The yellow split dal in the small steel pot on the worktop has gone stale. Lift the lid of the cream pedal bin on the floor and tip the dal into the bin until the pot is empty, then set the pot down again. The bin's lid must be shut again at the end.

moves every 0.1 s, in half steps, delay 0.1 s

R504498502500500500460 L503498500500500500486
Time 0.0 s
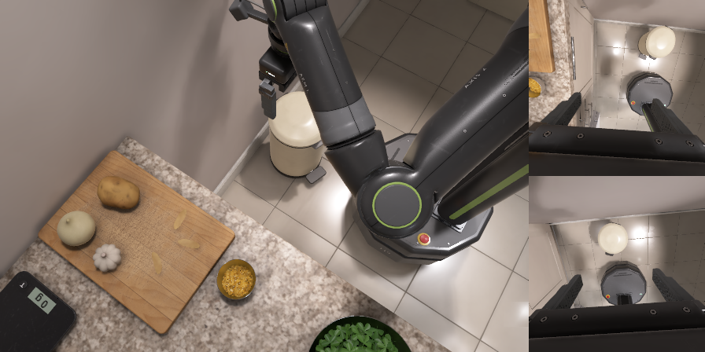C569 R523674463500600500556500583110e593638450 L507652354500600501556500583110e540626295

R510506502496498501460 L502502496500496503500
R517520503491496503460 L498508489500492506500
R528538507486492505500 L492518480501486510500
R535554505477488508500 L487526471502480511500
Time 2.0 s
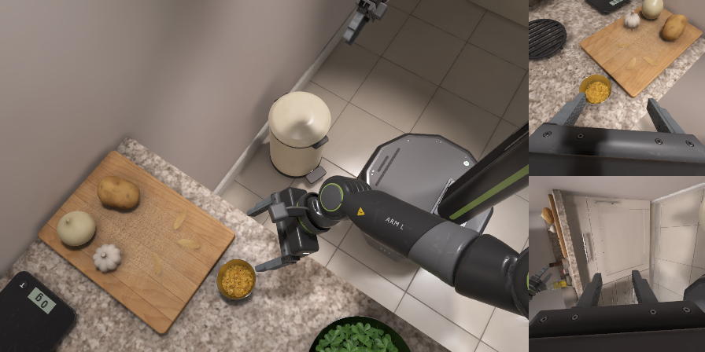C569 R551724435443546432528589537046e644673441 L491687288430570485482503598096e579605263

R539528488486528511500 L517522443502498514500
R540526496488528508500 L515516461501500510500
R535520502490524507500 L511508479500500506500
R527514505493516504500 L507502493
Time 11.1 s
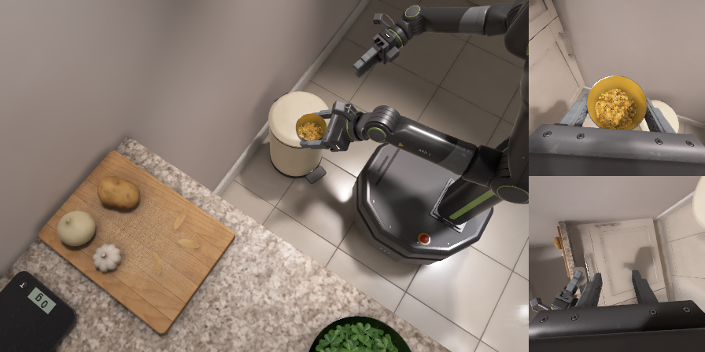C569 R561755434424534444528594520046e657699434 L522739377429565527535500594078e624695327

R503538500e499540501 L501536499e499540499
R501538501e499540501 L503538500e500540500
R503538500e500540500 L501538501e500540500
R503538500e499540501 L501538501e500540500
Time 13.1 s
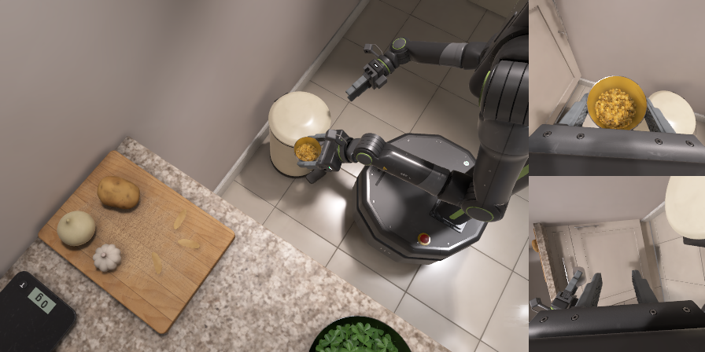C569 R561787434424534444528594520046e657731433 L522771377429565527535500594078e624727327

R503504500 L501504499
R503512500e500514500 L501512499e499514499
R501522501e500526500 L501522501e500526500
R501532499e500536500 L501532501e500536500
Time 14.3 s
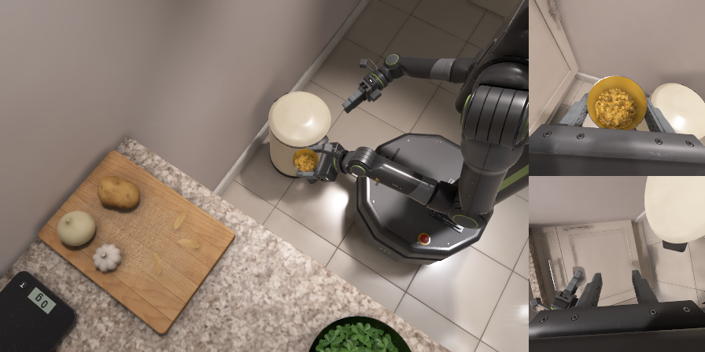C569 R561809434424534444528594520046e657752434 L522793377429565527535500594078e624748327

R501540501e499540501 L501538501e500540500
R501538501e500540500 L501538501e500540500
R501538499e500540500 L501540501e500540500
R501538499e500540500 L501538499e500540500
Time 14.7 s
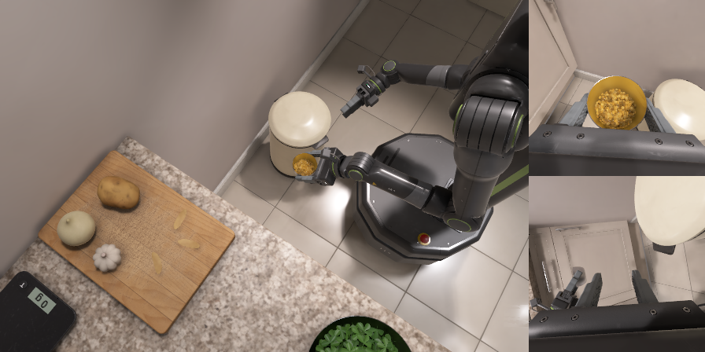C569 R561818434424534444528594520046e657761434 L522802377429565527535500594078e624757327

R501538499e500540500 L501538499e499540499
R501540501e499540501 L501538499e500540500
R501540501e499540501 L503538500e500540500
R500538500e500540500 L501538501e500540500
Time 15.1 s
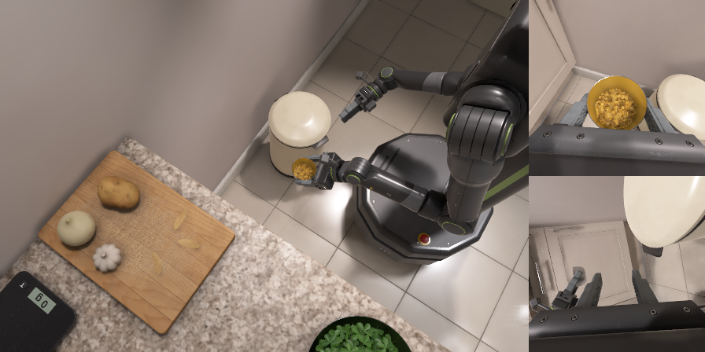C569 R561827434424534444528594520046e657770434 L522811377429565527535500594078e624766327

R501538499e500540500 L500538500e500540500
R501538499e500540500 L500538500e499540499
R503538500e500540500 L501538499e500540500
R501538501e500540500 L503538500e500540500
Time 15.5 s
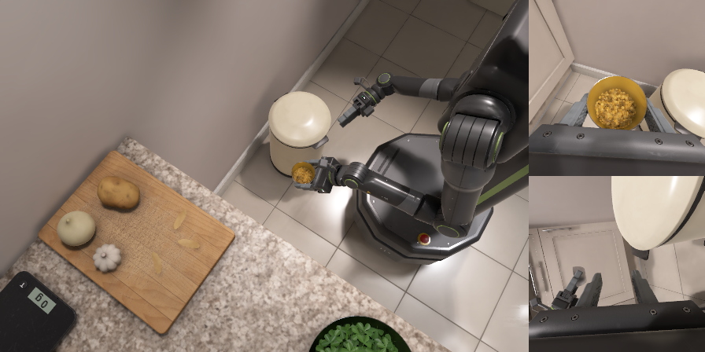C569 R561836434424534444528594520046e657779434 L522820377429565527535500594078e624775327

R500536500e500540500 L503534500e501540499
R500530500e502540496 L500528500e501540499
R501520499e503534494 L500520500e500532497
R501510499e503518497 Le500518500
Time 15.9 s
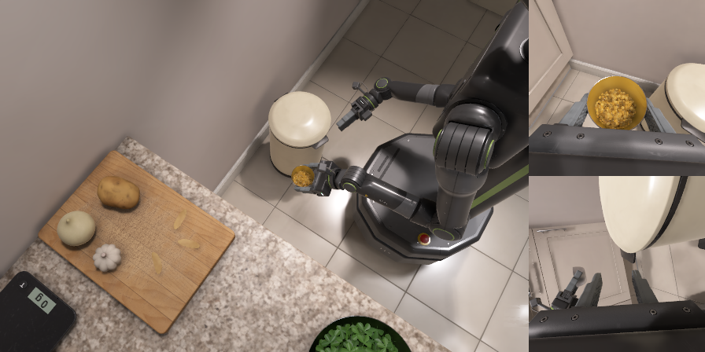C569 R561842434424534444528594520046e657787433 L522826377428564527535500594078e624783327

L503502500
hold
hold
R500502500
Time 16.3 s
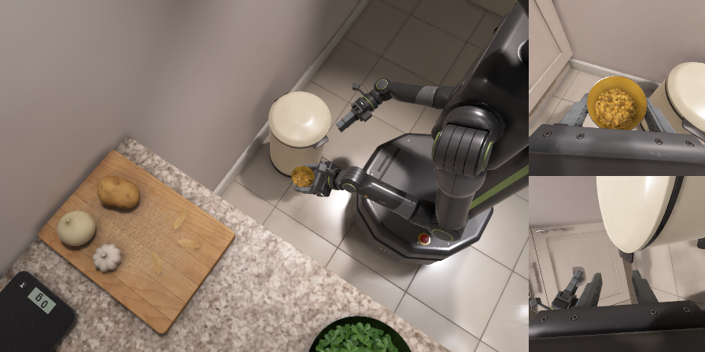C569 R561843434424534444528594520046e658788433 L522827377429565527535500594078e624783327

R494514497
R486528491
R478540485
R470542479
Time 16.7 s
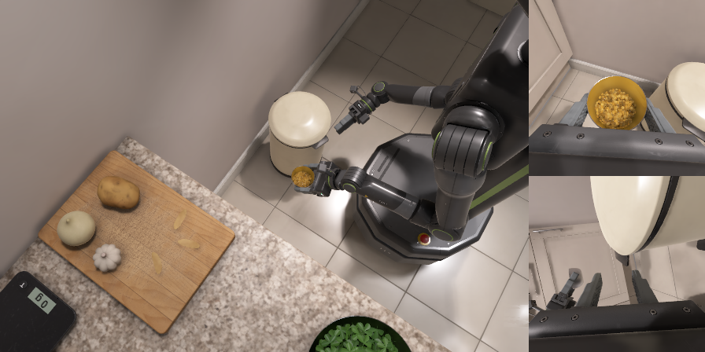C569 R558848432424534444527594520046e652787436 L522827377429565527535500594078e624783327

R468536478
R471528478503500500500
R474520481
R479512484
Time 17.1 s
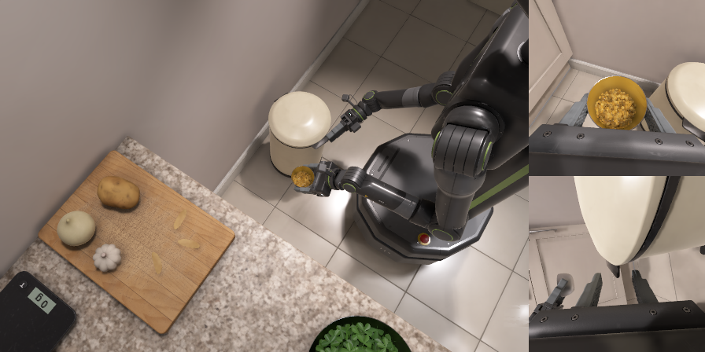C569 R551855427424534445527594521046e642785440 L522827377429565527535500594078e624783327

R489504491
R497500497
hold
R500500500500500500497
hold
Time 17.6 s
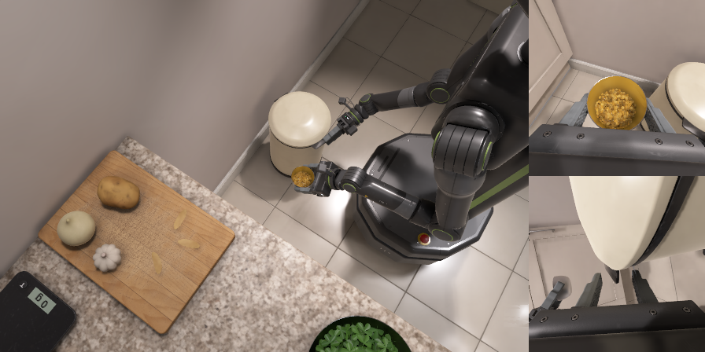C569 R549856426424534445527594521046e639784441 L522827377429565527535500594078e624783327

hold
hold
R503498500500500500497
hold
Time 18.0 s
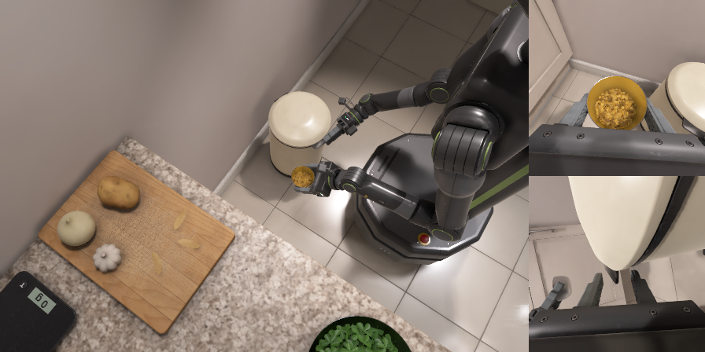C569 R549856426424534445528594521041e639784441 L522827377429565527535500594078e624783327

R500498500500500500497
R500498500
R503498500500500500497
R503498500
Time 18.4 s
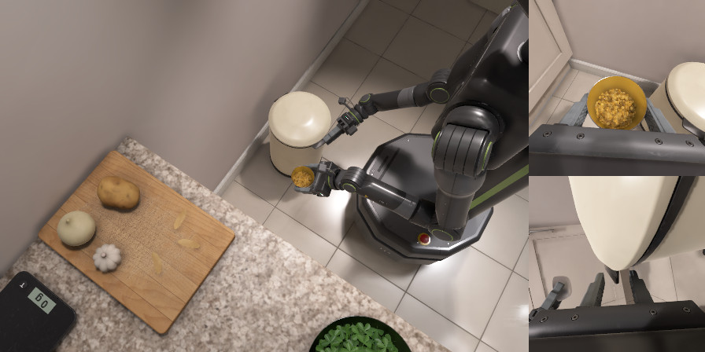C569 R549856426424535445528594521035e639784441 L522827377429565527535500594078e624783327

R500498500500500500497
hold
R501500499500500500497
hold
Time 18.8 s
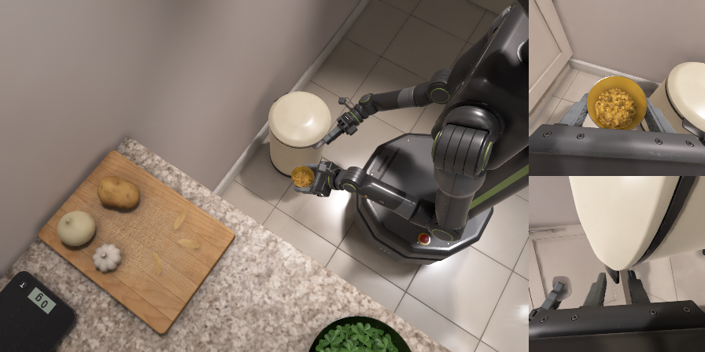C569 R549856426424535445528594521029e639784441 L522827377429565527535500594078e624783327

R501498501499500501497
hold
R501498501500500500497
hold
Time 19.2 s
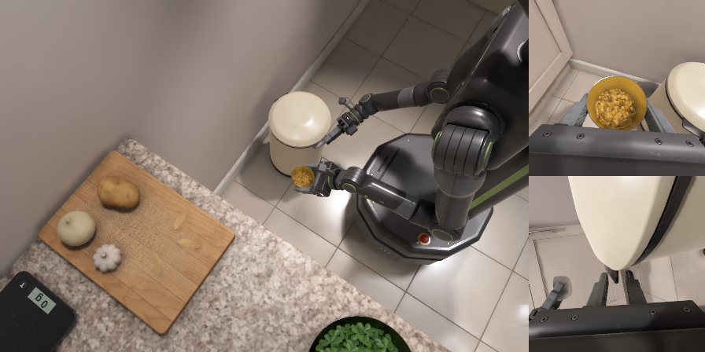C569 R549856426424534444528594520023e639784441 L522827377429565527535500594078e624783327

R501498499500500500497
hold
R500498500500500500497
hold
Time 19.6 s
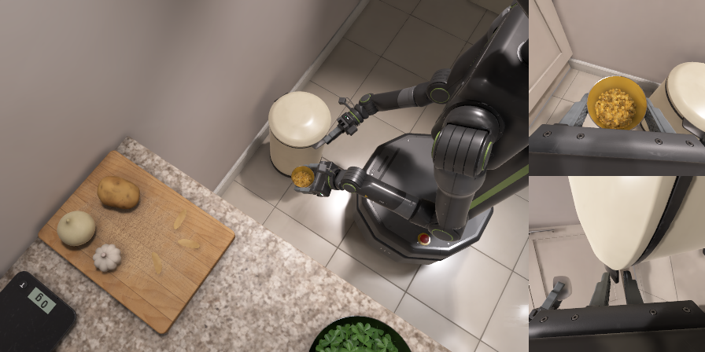C569 R549856426424535445528594520017e639784441 L522827377429565527535500594078e624783327

R500498500500500500497
hold
R503500500500500500497
hold
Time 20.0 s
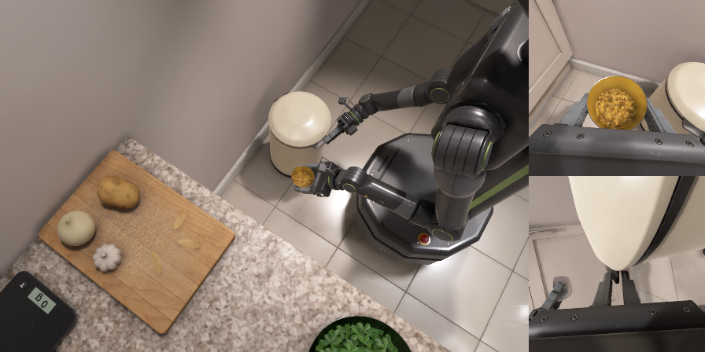C569 R549856426424534444528594520012e639784441 L522827377429565527535500594078e624783327

R503502500500500500497
L500498500
hold
hold
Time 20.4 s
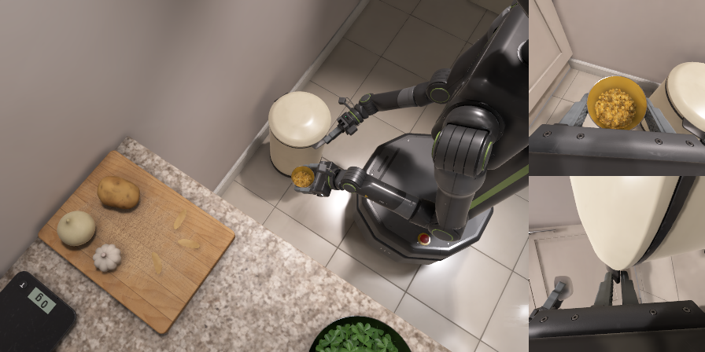C569 R549856426424534444527594520011e639784441 L522827377429565527535500594078e624783327

R503490500499498496500
R503476500493494493500
R501458501486492488500
R498444504482492487500
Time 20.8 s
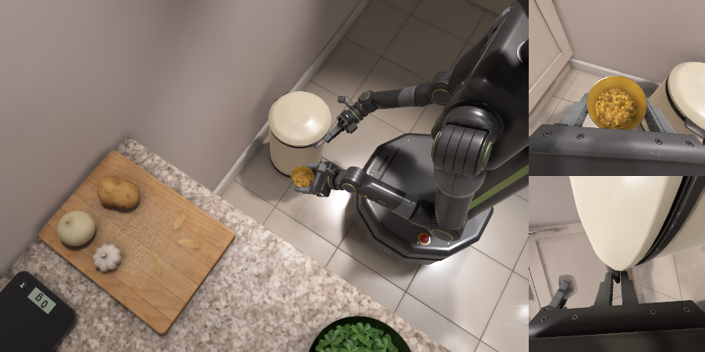C569 R549851426428534440532594515012e641785440 L522827377429565527535500594078e624783327

R496436507478496485500
R493432510476498484500
R488430514475498482500
R487430518475500482500 L501498504
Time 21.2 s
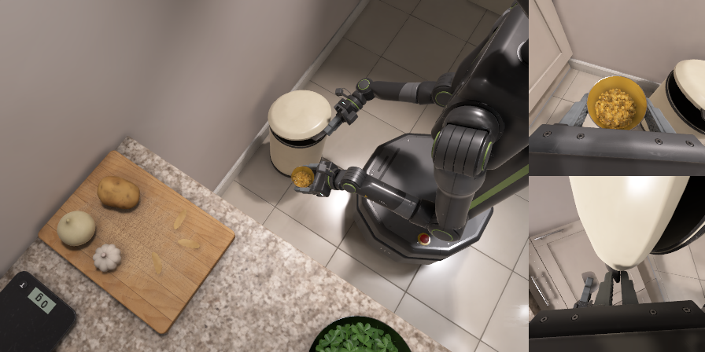C569 R548836428434531432543590499011e643785438 L522827377429565527535500594078e624783327

R482430522476500484500 L502500520501504499500
R481432523476500484500 L502504540504510496500
R478434529475500482500 L501506565507514490500
R476438530475502482500 L502508584510516485500
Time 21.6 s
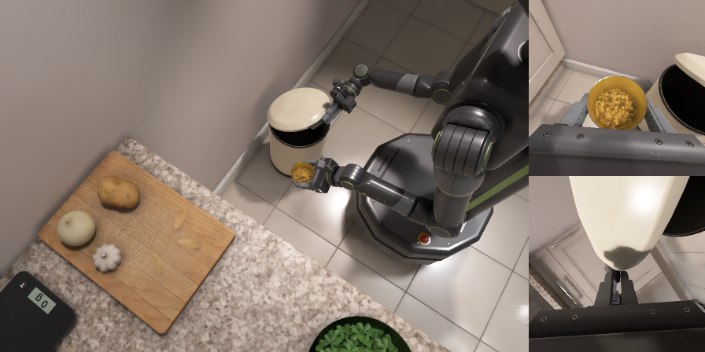C569 R544822433438527427556581483011e641785443 L522828386433566533541495591078e622785332

R474440533478502482500 L504510595510516482500
R472442537478502482500 L507512601512516478500
R469446540477502481500 L510512604513516476500
R468450541478502480500 L511514605514514474500
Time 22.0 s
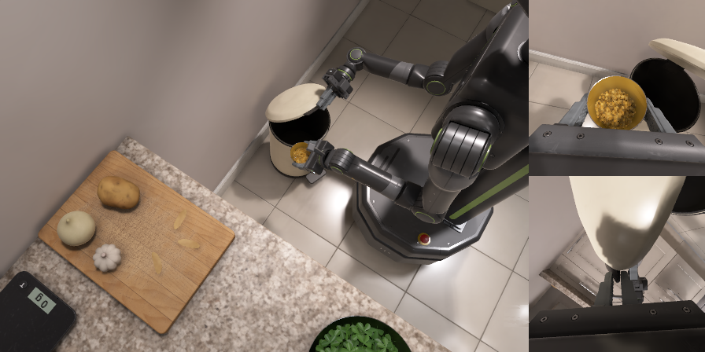C569 R539810441440522423566568468011e635783451 L523831408449572547550480585078e614788344

R468452544479504481500 L512514601514510471500
R465456547479504481500 L511514594514506468504
R463460548478502480500 L510514584515500467500
R463464548478500480500 L509512577515496467500
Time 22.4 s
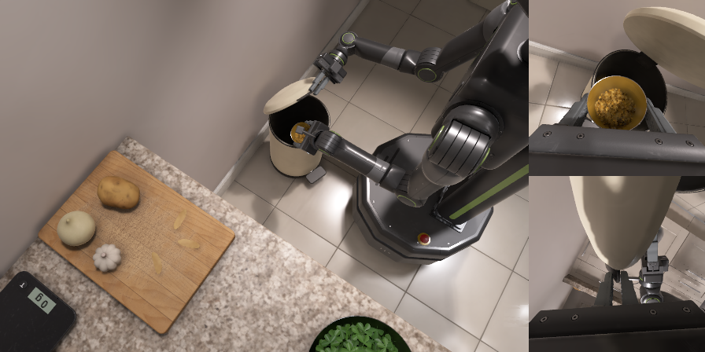C569 R531800451442518421575551457011e628778462 L525835429469576557546460579078e602788356

R465470547478500482500 L508512567514492468500
R468474544481502485500 L505510558515490469500
R475482535486502488500 L505508553516488471500
R482490522492500491500 L504506545515486472500
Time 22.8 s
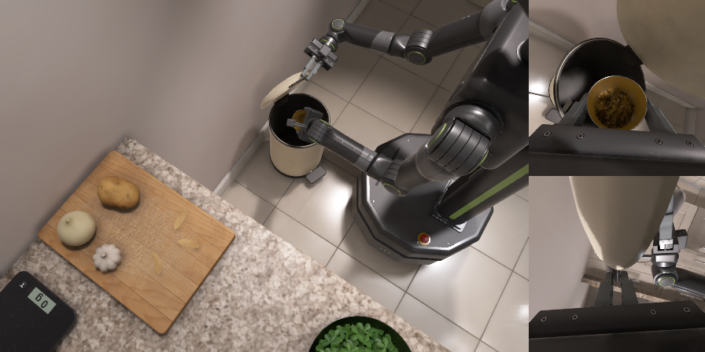C569 R525794460443512418579535450011e619770472 L526837443483575564528442576078e594787364

R491496511 L504504540515486472500
L505504534516486474500
L505504528516484474500
L504504524519484474500
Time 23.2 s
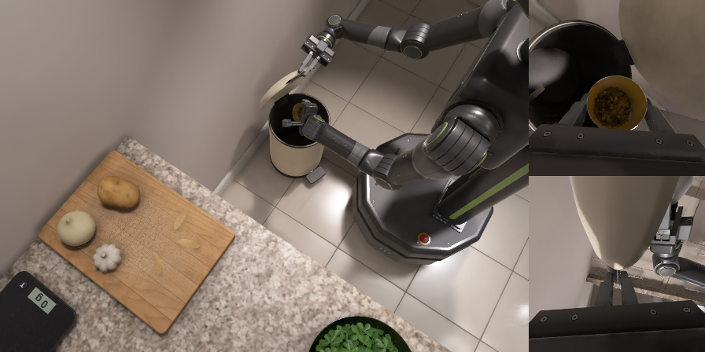C569 R524793461444511418580532449011e617768474 L527839451490570571506429571078e588786367

L502504520519484477500
L502502514519482477500
L502500511519482477500
L503500509520484478500
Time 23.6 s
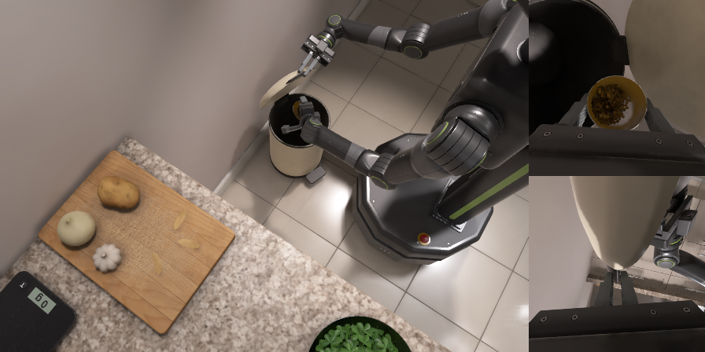C569 R523793461444511418580532449011e617768474 L528840455492560579483421559078e586785366

L503498509522486477500
L503496506523488478500
L501494504523488478500
L504494504523488478500
